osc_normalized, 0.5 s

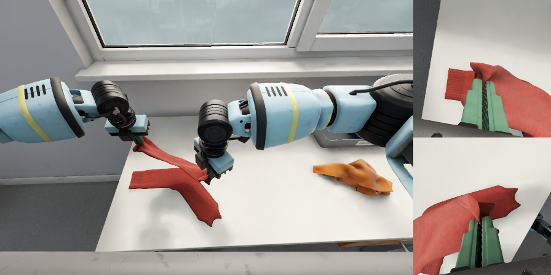R 409 -15 938, 0 1 -100, -82 -57 0, 3. L 536 238 939, 20 2 -98, 4 -100 -1, 3. Base. Head 0 48. Camera 156 0 1379, 67 0 -74, 0 -100 0

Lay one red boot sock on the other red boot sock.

[0.263, -0.159, -0.208, -0.001, -0.005, 0.038, 1.00, 0.228, -0.124, -0.202, -0.001, 0.008, 0.029, 1.00, 0.000, 0.000, 0.000, 0.000, 0.000]
